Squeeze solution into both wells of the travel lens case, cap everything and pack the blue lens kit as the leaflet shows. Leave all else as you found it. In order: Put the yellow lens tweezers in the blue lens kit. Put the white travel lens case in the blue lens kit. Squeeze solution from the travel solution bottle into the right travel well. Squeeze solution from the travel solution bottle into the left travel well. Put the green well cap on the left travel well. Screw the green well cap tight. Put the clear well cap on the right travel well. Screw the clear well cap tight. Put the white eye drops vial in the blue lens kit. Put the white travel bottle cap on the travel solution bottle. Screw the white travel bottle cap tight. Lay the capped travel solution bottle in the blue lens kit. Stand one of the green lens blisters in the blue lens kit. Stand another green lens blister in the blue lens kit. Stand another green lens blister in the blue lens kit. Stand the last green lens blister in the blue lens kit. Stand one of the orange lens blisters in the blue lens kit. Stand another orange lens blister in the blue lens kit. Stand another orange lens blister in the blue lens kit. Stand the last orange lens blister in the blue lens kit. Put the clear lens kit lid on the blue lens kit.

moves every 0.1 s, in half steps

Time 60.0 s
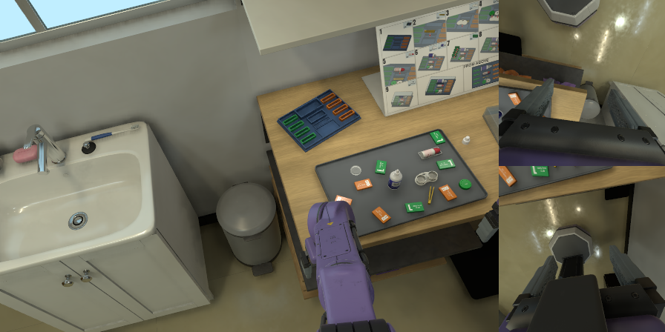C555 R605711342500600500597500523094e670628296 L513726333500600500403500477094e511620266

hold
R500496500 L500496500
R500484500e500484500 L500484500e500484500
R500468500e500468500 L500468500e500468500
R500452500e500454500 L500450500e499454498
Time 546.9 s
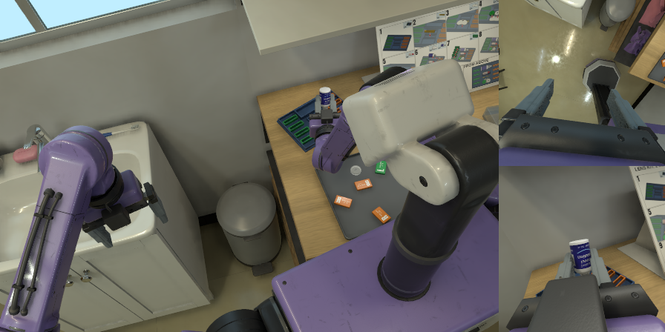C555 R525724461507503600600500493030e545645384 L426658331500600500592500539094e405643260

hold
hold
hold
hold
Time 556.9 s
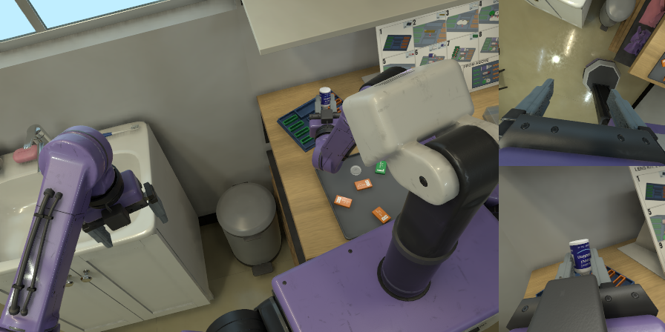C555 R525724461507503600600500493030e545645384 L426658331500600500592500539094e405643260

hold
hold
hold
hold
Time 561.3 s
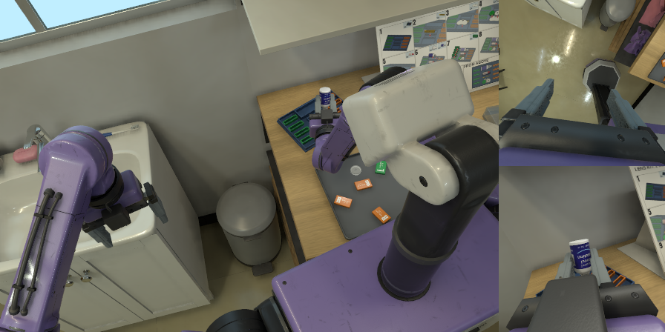C555 R525724461507503600600500493030e545645384 L426658331500600500592500539094e405643260

hold
hold
hold
hold
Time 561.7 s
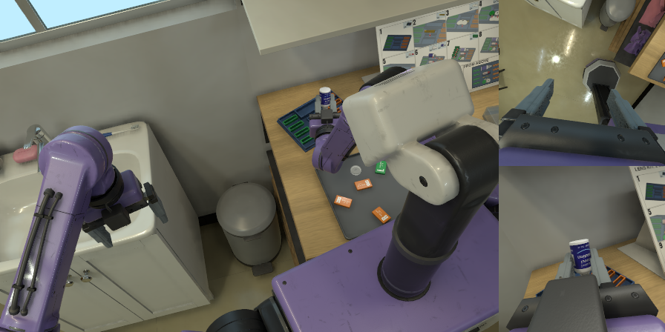C555 R525724461507503600600500493030e545645384 L426658331500600500592500539094e405643260

hold
hold
hold
hold
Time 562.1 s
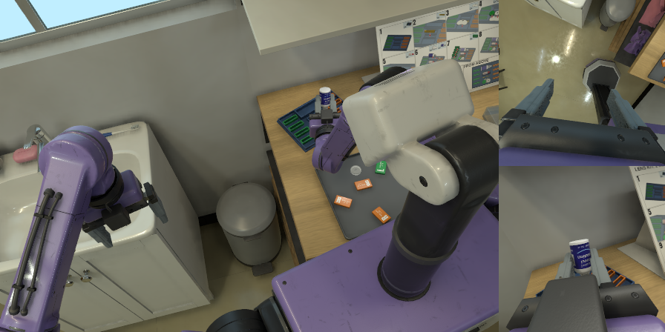C555 R525724461507503600600500493030e545645384 L426658331500600500592500539094e405643260

hold
hold
hold
hold
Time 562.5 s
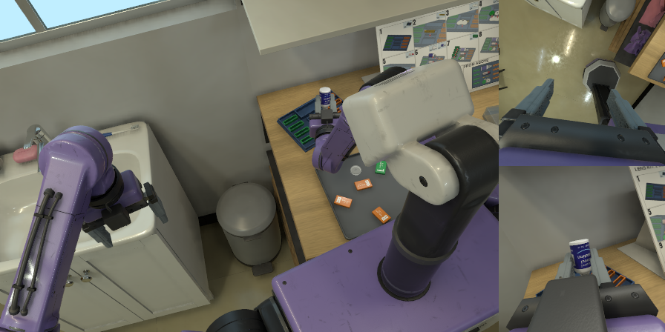C555 R525724461507503600600500493030e545645384 L426658331500600500592500539094e405643260

hold
hold
hold
hold
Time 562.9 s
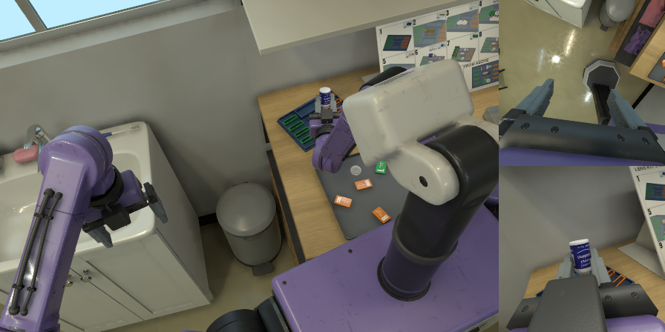C555 R525724461507503600600500493030e545645384 L426658331500600500592500539094e405643260

hold
hold
hold
hold
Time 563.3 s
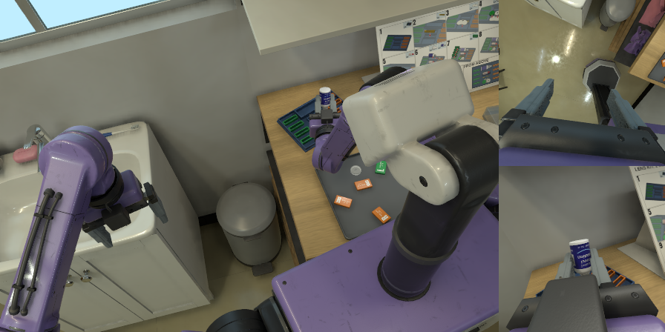C555 R525724461507503600600500493030e545645384 L426658331500600500592500539094e405643260

hold
hold
hold
hold
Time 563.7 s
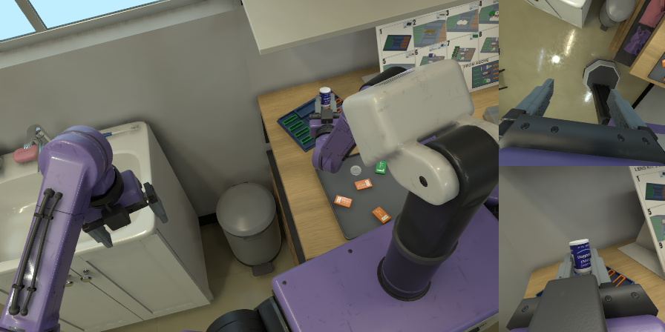C555 R525724461507503600600500493030e545645384 L426658331500600500592500539094e405643260

hold
hold
hold
hold
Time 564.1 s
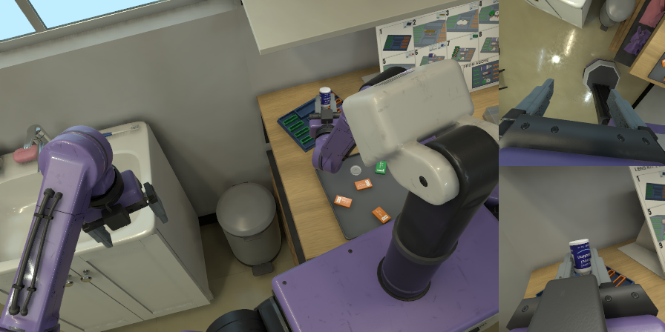C555 R525724461507503600600500493030e545645384 L426658331500600500592500539094e405643260

hold
hold
hold
hold
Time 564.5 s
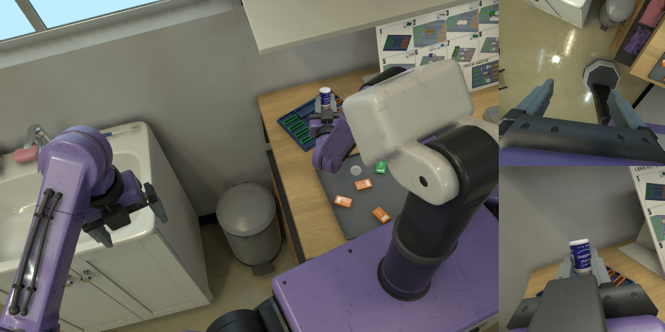C555 R525724461507503600600500493030e545645384 L426658331500600500592500539094e405643260

hold
hold
hold
hold
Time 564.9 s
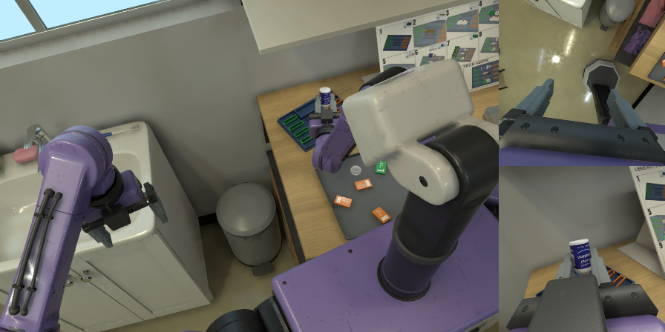C555 R525724461507503600600500493030e545645384 L426658331500600500592500539094e405643260

hold
hold
hold
hold
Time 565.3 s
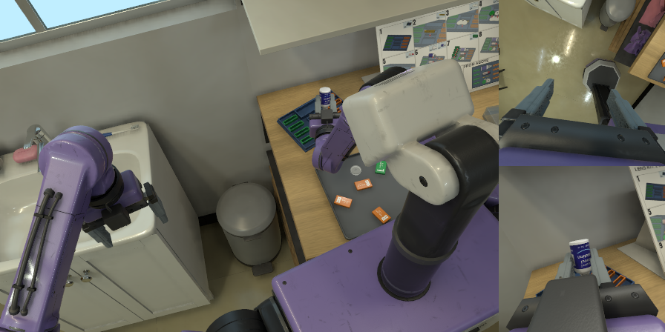C555 R525724461507503600600500493030e545645384 L426658331500600500592500539094e405643260

hold
hold
hold
hold
